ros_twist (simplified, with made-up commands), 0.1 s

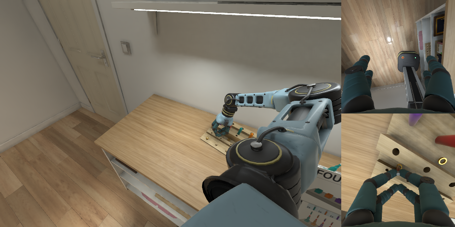R 261 -610 48, 4 16 -99, -86 -50 -12, 1, tips 19 -8 130, 19 9 130, -19 5 130, -19 -5 130. L 509 213 341, 0 0 -100, 0 -100 0, 112, tips 19 66 131, 19 -66 131, -19 -66 131, -19 66 131. Base. Head -46 41. Camera 111 -62 633, 52 -54 -66, -72 -70 0

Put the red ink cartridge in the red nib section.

right_twist: {linear: {x: 0.000, y: 0.000, z: 0.003}, angular: {x: 0.04, y: -0.01, z: -0.01}}
right_gripper: {position: 0.000}
right_thumb: {thumb_x: 0.000, thumb_y: 0.000, thumb_z: 0.000}
right_index: {index_x: 0.000, index_y: 0.000, index_z: 0.000}
right_middle: {middle_x: 0.000, middle_y: 0.000, middle_z: 0.000}
right_ring: {ring_x: 0.000, ring_y: 0.000, ring_z: 0.000}
left_twist: {linear: {x: 0.000, y: 0.000, z: 0.000}, angular: {x: 0.00, y: 0.00, z: 0.00}}
left_gripper: {position: 0.112}
left_thumb: {thumb_x: 0.000, thumb_y: 0.000, thumb_z: 0.000}
left_index: {index_x: 0.000, index_y: 0.000, index_z: 0.000}
left_middle: {middle_x: 0.000, middle_y: 0.000, middle_z: 0.000}
left_ring: {ring_x: 0.000, ring_y: 0.000, ring_z: 0.000}
cmd_vel: {linear: {x: 0.000, y: 0.000}, angular: {z: 0.00}}
head: {pan: 0.00, tilt: 0.00}
